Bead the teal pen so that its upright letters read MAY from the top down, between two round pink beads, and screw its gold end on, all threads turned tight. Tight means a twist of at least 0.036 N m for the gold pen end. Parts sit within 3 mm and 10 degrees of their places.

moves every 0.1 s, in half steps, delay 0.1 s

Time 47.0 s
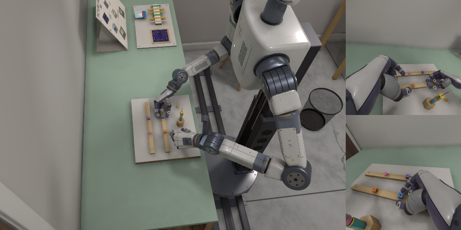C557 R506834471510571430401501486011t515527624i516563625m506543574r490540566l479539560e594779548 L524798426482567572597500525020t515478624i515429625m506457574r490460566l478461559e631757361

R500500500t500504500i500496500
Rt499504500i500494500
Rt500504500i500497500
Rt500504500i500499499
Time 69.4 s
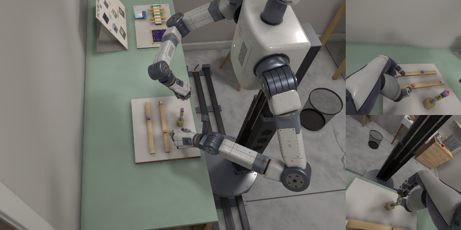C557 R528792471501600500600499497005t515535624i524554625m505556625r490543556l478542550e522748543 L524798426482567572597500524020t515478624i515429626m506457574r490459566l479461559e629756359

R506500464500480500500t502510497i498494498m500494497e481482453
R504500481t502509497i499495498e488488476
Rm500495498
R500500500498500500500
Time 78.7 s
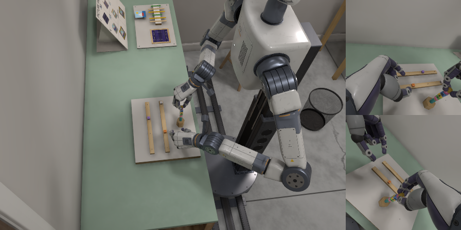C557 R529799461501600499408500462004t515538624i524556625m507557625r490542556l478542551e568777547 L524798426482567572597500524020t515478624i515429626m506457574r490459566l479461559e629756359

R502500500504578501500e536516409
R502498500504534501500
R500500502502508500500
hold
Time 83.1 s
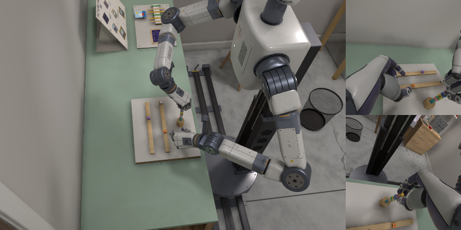C557 R529799461500600501592501461004t516537625i524556625m506557626r490540564l479539558e517741546 L524798426482567572597500524020t515478624i515429626m506457574r490459566l479461559e629756359

R500500500498614500500
R502500500498610500500r500500497l500500498e573544567
R502500500498608500500r500500497l500500498e591568546
R502502500499612502500
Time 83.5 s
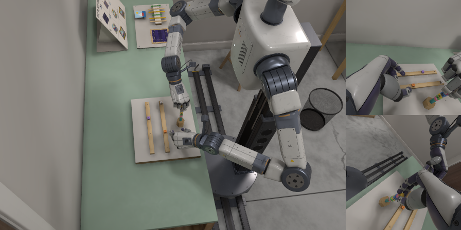C557 R529798462500600501544501410004t516537625i524555625m506557626r491540561l479540555e529746563 L524798426482567572597500524020t515478624i515429626m506457574r490459566l479461559e629756359

R502502500500614502500r499501497l500501498
R500500500500614502500
R498500499500614502500
R498500499500616502500r500501499l500501499
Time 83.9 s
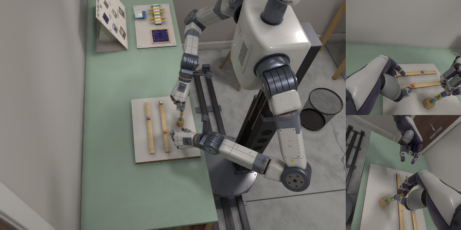C557 R530799462501600500466501406004t516537625i524555625m506557626r490541558l479540553e548761565 L524798426482567572597500524020t515478624i515429626m506457574r490459566l479461559e629756359

R500500498500618502500
R500500500502618501500
R500500500502618501500r500501499l500501499
R502502500502614501500e566532369
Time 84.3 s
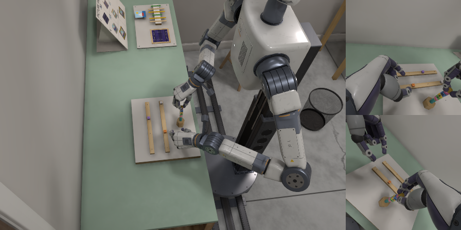C557 R529799461501600499404501471004t516537625i524555625m506557626r490542557l478541552e567777547 L524798426482567572597500524020t515478624i515429626m506457574r490459566l479461559e629756359

R504500499504580501500
R502500500504536501500
Rt500514495i498494498m499493497r500501500
Rt500511496i498495498m499494497
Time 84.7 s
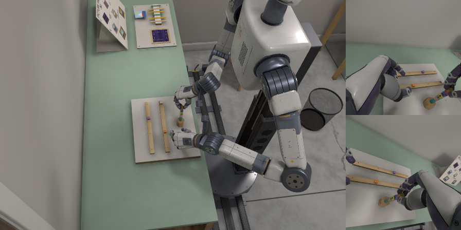C557 R529799461500600500404500527004t516537625i524555625m506557626r490542556l478542551e576781529 L524798426482567572597500524020t515478624i515429626m506457574r490459566l479461559e629756359

Rt500509497i499496499m500495498
R500500498500494500500t500504499i500498499m500498499
R500500498500486500500t501500500i501500500m501501500r500499500
R500500500500456500500t500498500i500503500m500503500
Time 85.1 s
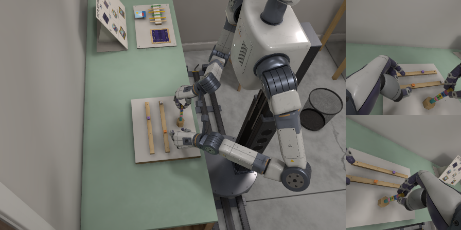C557 R529799461500600500404500526005t515537625i524556625m506557626r490543556l478542551e576781529 L524798426482567572597500524020t515478624i515429626m506457574r490459566l479461559e629756359

R499502502500420500500t500496500i500505500m500505500e458482592
R499502502500396500500t499495500i500506500m500505500r500500503l500498503
R500500502500390498500i500505500r500499504l500499503
R500498500500390498500t500498499i499502500m500501499r500498508l501498506e420440607
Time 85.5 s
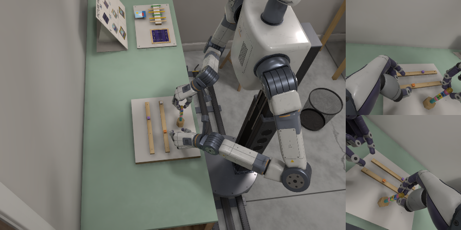C557 R529799461500600501403500477013t515533625i524560625m506562626r490542557l478542551e568778544 L524798426482567572597500524020t515478624i515429626m506457574r490459566l479461559e629756359

R500498500498390499500l500500504
R500498500498390499500t500501500l500500503
R500500500498390499500r500500502l500500502
R498498500498390499500r500500502l501499503
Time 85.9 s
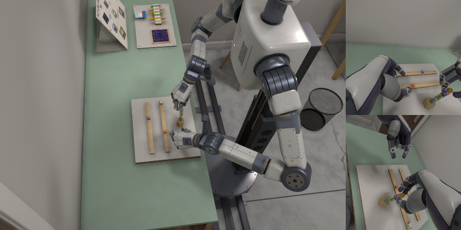C557 R530799461500600501447501415017t515531624i523562625m506563625r490540564l478540557e551764563 L524798426482567572597500524020t515478624i515429626m506457574r490459566l479461559e629756359

R498498500498390499500
R498498499500390498500l500499501
R498498499500392498500e428456457
R500498498499392496500
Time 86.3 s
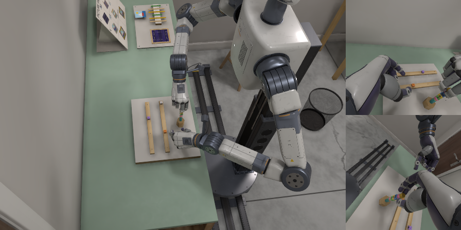C557 R529799462499600501524501403016t515532625i523562625m506563625r490540566l479539560e532749565 L524798427482567572597500524020t515478624i515429626m506457574r490459566l479461559e629756359

R500498500499390496500
R500498498500390498500l501500500
R500498498500388498500
R500498498501390498500
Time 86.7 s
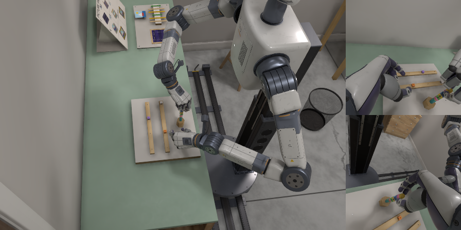C557 R529799462499600500580501439016t515532625i523562625m506563625r490540566l478539559e521744550 L524798426482567572597500524020t515478624i515429626m506457574r490459566l479461559e629756359

R500498498502390500500
R501500498500390500500
R502500500500392500500
R500500500502426500500e486478440
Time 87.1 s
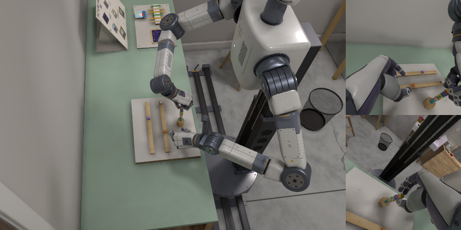C557 R529799461500600499597500524016t515532625i523562625m506563625r490540566l479539559e515740531 L524798426482567572597500524020t515478624i515429626m506457574r490459566l479461559e629756359

R500498500502466500500
hold
hold
R500500500500496500500t500504499i500498500m500498500
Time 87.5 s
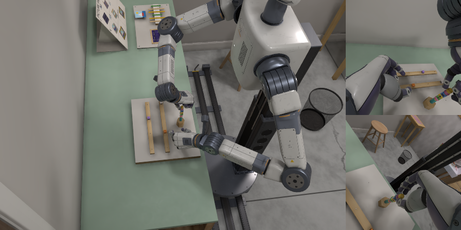C557 R529799461500600500584500555016t515532625i523562625m506563625r490540566l479539559e513737523 L524798426482567572597500524020t515478624i515429626m506457574r490459566l479461559e629756359

R500498498500494502500t500506499i500495500m500496500e492484492
R501498498500498502500t500506500m500496500e490480494
R500500500500510500500i500495500m500495500e493484504
R500502502500532498500t500498500i500495500m500498500e499500523
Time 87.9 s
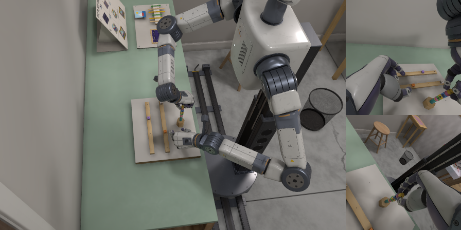C557 R529798461499600500582501557009t515535624i523559625m506560625r490540566l479539559e512735522 L524798426482567572597500524020t515478624i515429626m506457574r490459566l479461559e629756359

R499500502500558500500t500503498i500498499
R498500500500584500500t501510496i499497498m500498498r500501498l500500499
R498502500500602500500t502516495i499497498m500495497r500500497l500500497
R500500502500614500500t502514496
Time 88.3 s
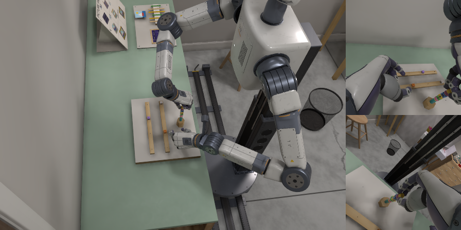C557 R529798461499600500598500522007t515536624i524556625m506558625r490540566l479539559e513737530 L524798426482567572597500524020t515478624i515429626m506457574r490459566l479461559e629756359

R500500502498616500500t502513496i499494498m499494498r500500497
R500500500498614500500r500500497l501501498
R500500500498614500500l501501498
R500500500498614500500m500494497r500500497l501501498
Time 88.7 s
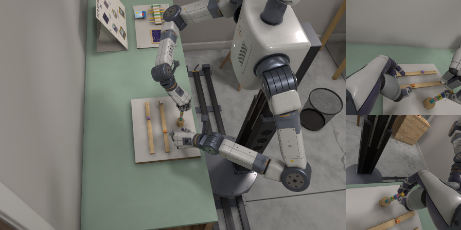C557 R529799461500600501582501443004t515538624i524557625m506558625r491540562l479539556e520742551 L524798426482567572597500524020t515478624i515429626m506457574r490459566l479461559e629756359

R502500500498610500500i498493498l500500498e573544567
R502500500499610502500r499500497l500500498e592568548
R502500500499610502500
R500500500499612502500r499501498l500501498e593574503
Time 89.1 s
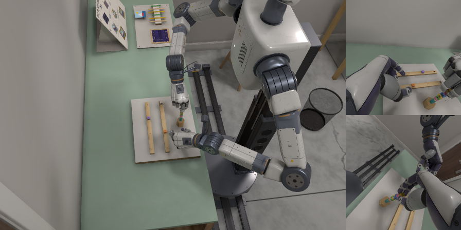C557 R529799461501600501525501403004t515538624i524557625m506558625r491540559l479540554e534750565 L524798426482567572597500524020t515478624i515429626m506457574r490459566l479461559e629756359

R500500498500614502500
R500500498500616502500
R498500499501618504500r500501499l500501499
R498500500501618504500
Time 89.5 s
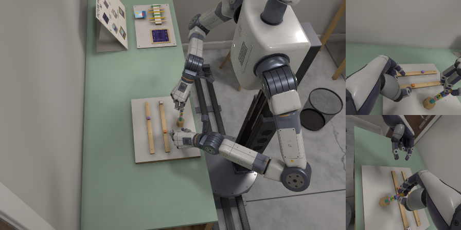C557 R530799461501600500439501421004t515538624i523557625m506558625r490541557l479541552e553766562 L524798426482567572597500524020t515478624i515429626m506457574r490459566l479461559e629756359

R500500500502616501500e584562386
R500500500502616501500t501512496i499493497r500502499
R500500498502614501500e560530373
R502500500502580501500
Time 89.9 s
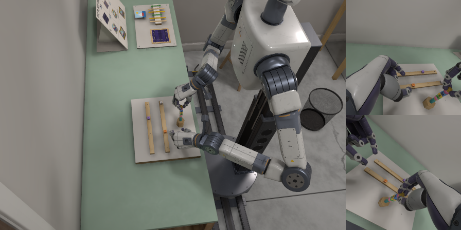C557 R529799462500600499400500492004t515538624i523557625m506558625r490542556l478542551e571779541 L524798426482567572597500524020t515478624i515429626m506457574r490459566l479461559e629756359

R502500500504534501500
hold
hold
R500500500500494500500t501511496i499495498m500495498
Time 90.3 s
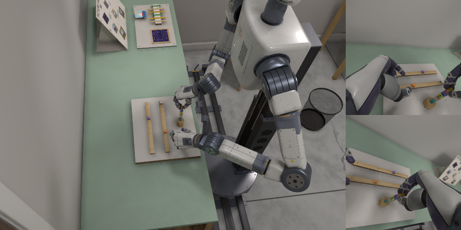C557 R529799461500600500404500528004t515538624i524556625m506558625r490543556l478542551e576781529 L524798426482567572597500524020t515478624i515429626m506457574r490459566l479461559e629756359

R500500500500482500500t501504498i500498499m500498499
R498500500500448500500t500499500i500501500m500501500
R498500500500412498500t500497500i500503500m500503500e451480598
R499500502500394498500t500497500i500503500m500504500
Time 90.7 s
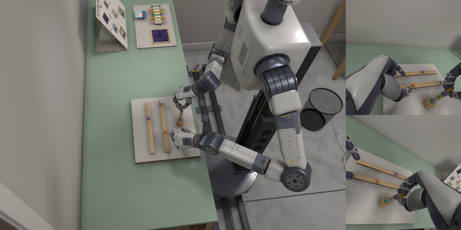C557 R529799461500600501401500510006t515537624i524557625m506558625r490543556l478542551e574780534 L524798426482567572597500524020t515478624i515429626m506457574r490459566l479461559e629756359

R500500502500392500500
R500500500498392500500m500501500e420438605
R501500498498390499500t500498500i500501500m500499500r500499501l500500501
R500498500500390498500i500501500m500499500r500498504l500498504
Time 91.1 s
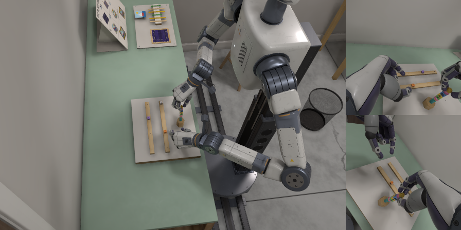C557 R529799461499600501421500438012t515534624i524560625m506562625r490543556l478542551e560771556 L524798427482567572597500524020t515478624i515429626m506457574r490459566l479461559e629756359

R500498500500390498500i500502500l500499503
R499498502497390497500m500501500r500499507l501498505
R498498500497390497500t500499501r500499505l500500503
R498498499498392499500r500500504l500500503
